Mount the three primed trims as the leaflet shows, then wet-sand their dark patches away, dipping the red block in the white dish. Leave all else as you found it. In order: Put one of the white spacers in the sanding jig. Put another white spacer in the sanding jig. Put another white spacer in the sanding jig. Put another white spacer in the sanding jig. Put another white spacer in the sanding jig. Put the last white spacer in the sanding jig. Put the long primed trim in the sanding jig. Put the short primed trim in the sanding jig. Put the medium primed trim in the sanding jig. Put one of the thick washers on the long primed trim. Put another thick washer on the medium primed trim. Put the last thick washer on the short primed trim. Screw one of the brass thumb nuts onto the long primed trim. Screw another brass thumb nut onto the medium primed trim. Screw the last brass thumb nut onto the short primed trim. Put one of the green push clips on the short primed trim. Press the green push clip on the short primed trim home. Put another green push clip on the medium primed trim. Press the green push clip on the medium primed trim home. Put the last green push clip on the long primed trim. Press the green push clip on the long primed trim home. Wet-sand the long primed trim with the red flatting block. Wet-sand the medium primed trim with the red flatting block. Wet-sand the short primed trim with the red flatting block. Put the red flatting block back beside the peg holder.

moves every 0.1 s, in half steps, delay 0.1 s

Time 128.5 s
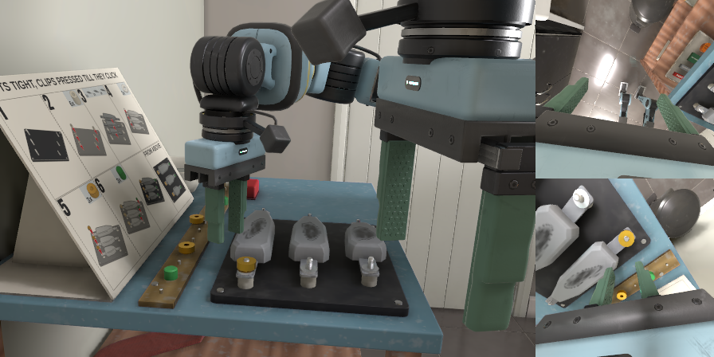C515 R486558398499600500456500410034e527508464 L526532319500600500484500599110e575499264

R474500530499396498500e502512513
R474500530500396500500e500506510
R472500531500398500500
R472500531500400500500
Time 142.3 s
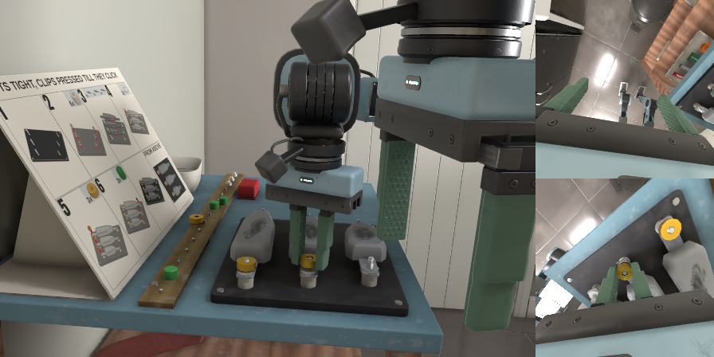C515 R514564392500600500420500560022e527517468 L526532319500600500484500599110e575499264

R500500500500606500500e500496500
R500500500500608500500
R500500500500610500500e501490497
R500500500500610500500
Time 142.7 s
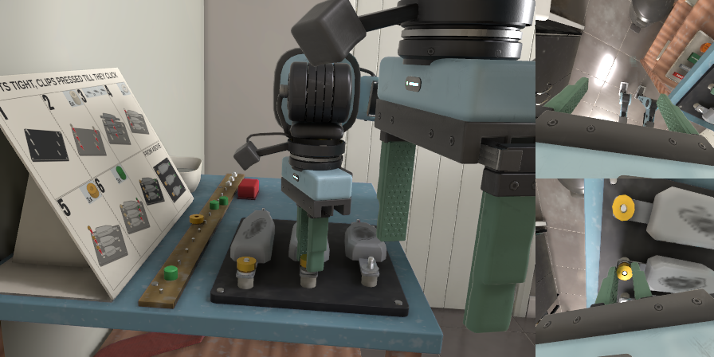C515 R514564392500600500489500599022e527516468 L526532319500600500484500599110e575499264

R500500500500608500500
R500500500500608500500e501492502
R500500500500610500500
R500500500500610500500
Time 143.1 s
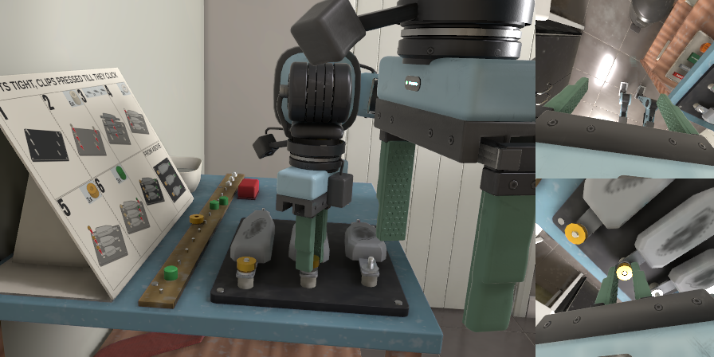C515 R514564392500600499566500575022e527514468 L526532319500600500484500599110e575499264

R500500500500610500500e501490497
R500500500500608500500
R500500500500608500500e502486499
R498500501500610500500
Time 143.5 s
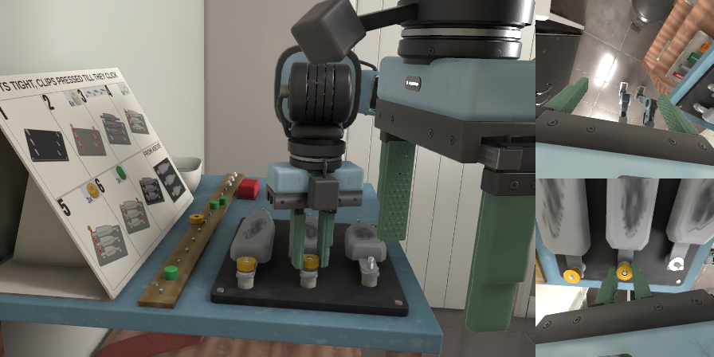C515 R514564392500600499599500513022e527513468 L526532319500600500484500599110e575499264

R498500501500610500500
R500500500500610500500e501490497
R500500500500610500500
R500500500500608500500
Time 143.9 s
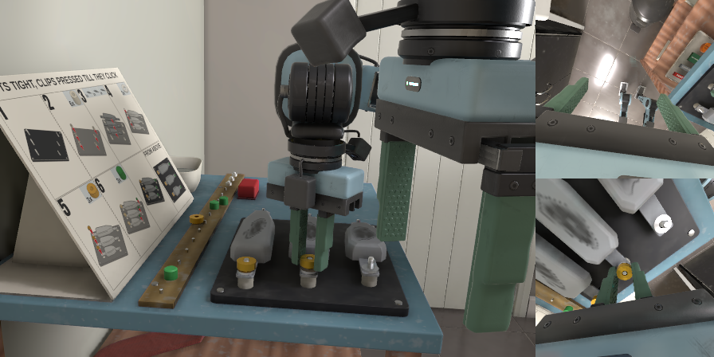C515 R514565392499600499576500435022e527511468 L526533319500600500484500599110e575499264

R500500500500608500500e502486499
R500500500500610500500
R500500500500610500500
R500500500500608500500e503488501
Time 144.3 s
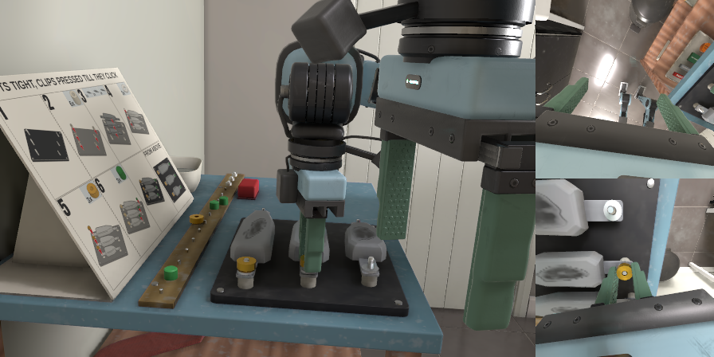C515 R514565392499600500494500400022e528509468 L526532319500600500484500599110e575499264

R500500500500608500500
R500500500500610500500
R500500500500610500500e502486496
R500500500500610500500
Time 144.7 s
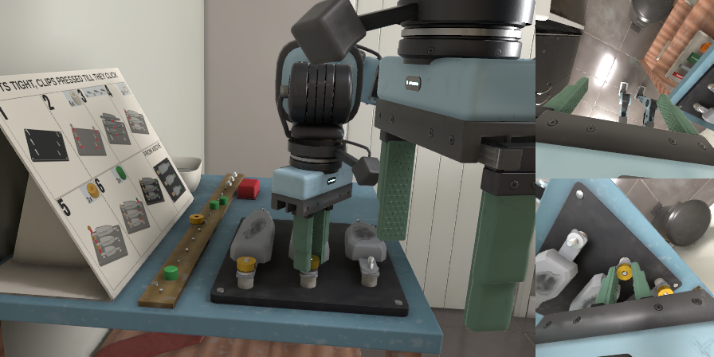C515 R514565392499600500429500429022e528507468 L526532319500600500484500599110e575499264

R500500500500596500500
R500500500500574500500
R500500500500546500500
R500500500500520500500
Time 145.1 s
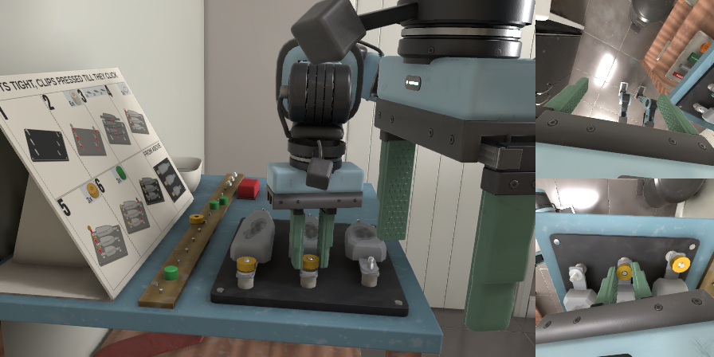C515 R514565392500600500401500486022e528505467 L526532319500600500484500599110e575499264

hold
hold
R500500500500500500510
R500500500500500500509
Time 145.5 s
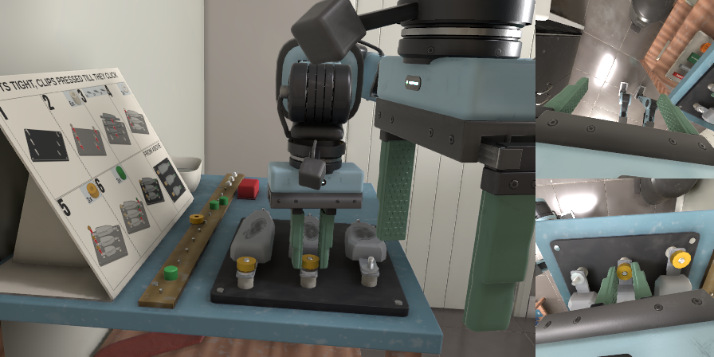C515 R514565392500600500400500491022e528505467 L526532319500600500484500599110e575499264

hold
hold
R498500501500494500500
R498500501500466500500e501496497
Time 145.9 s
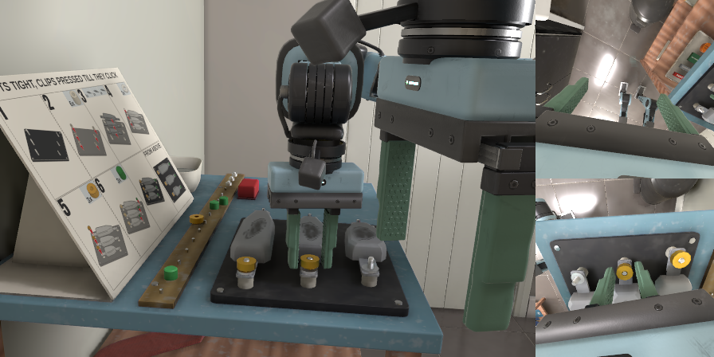C515 R514565392500600500400500490032e528505467 L526532319500600500484500599110e575499264

R500500500500434500500
R502498499500410500500
R500500500500398500500
R500500500500392500500e498508501
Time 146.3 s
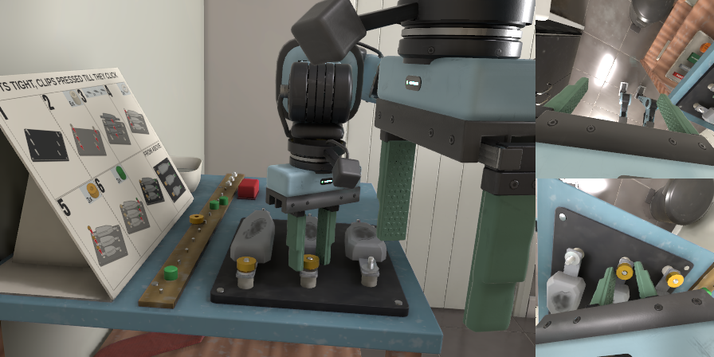C515 R514564392499600500426499433031e528507468 L526532319500600500484500599110e575499264

R500500500502392499500
R500500500500392500500
R500502500500390500500e497512499
R500500500500390500500
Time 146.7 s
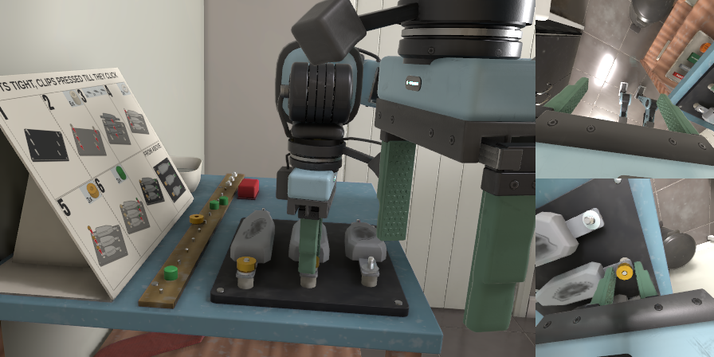C515 R514565392499600500499500400031e528509468 L526533319500600500484500599110e575499264

R500498500500390500500
R500500500500390500500e499506503
R500502500502392499500
R500500500500392500500
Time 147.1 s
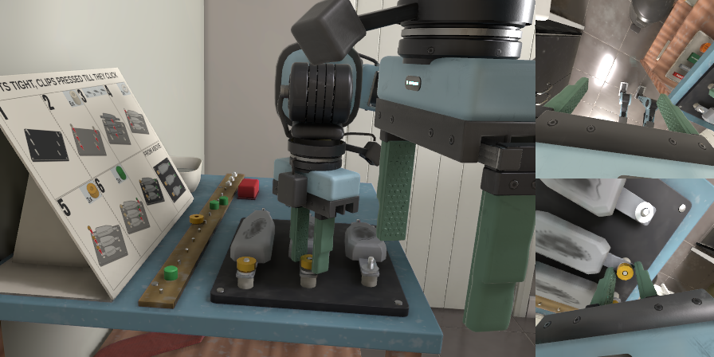C515 R514565392499600500573500432031e527511468 L526532319500600500484500599110e575499264

R500500500500390500500e499508503
R500500500500390500500
R500500500500390500500
R500502500500390500500e499506498
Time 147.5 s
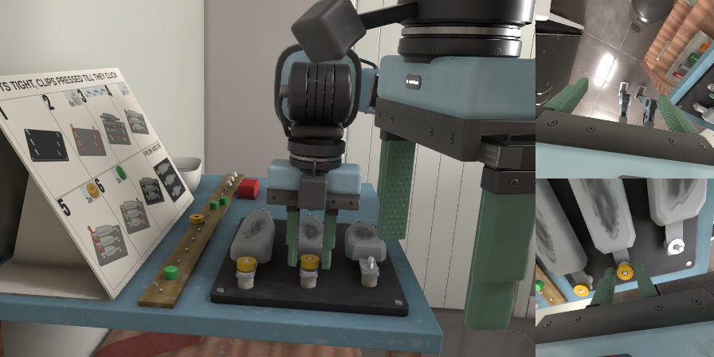C515 R514565392500600499600500508031e527513468 L526532319500600500484500599110e575499264

R500500500500392500500
R500498500500392500500
R500500500500390500500e499508498
R500502500500390500500
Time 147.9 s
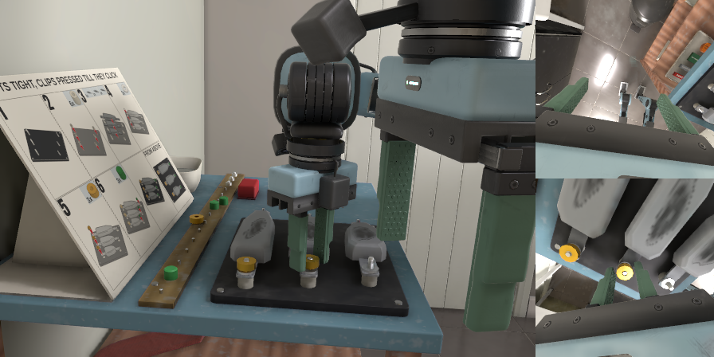C515 R514564392500600499561500579031e527515468 L526532319500600500484500599110e575499264

R500500500500392500500e500502500
R500500500500392500500
R500500500500390500500
R500502500500390500500e499506498
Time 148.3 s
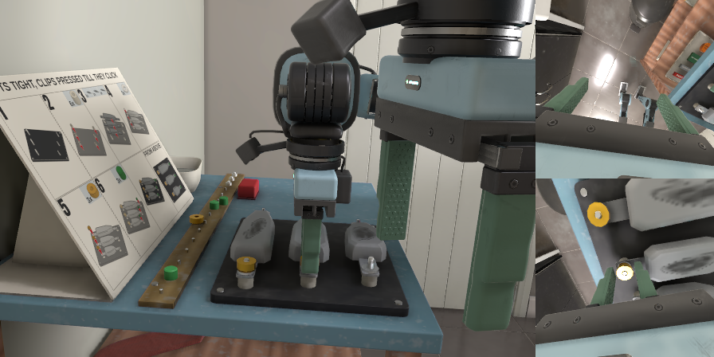C515 R514565392500600500483500599031e527516468 L526532319500600500484500599110e575499264

R500500500500390500500
R500498500500390500500
R500500500500396500500e500502500
R500500500500416500500
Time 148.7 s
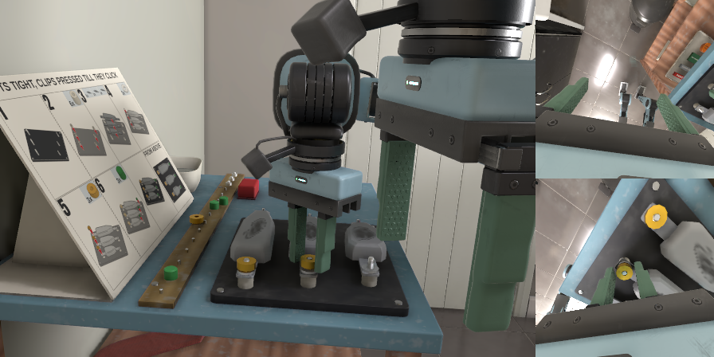C515 R514565392500600500422500563031e527517468 L526532319500600500484500599110e575499264

R500500500500440500500
R500500500500468500500
hold
R500500500500498500500
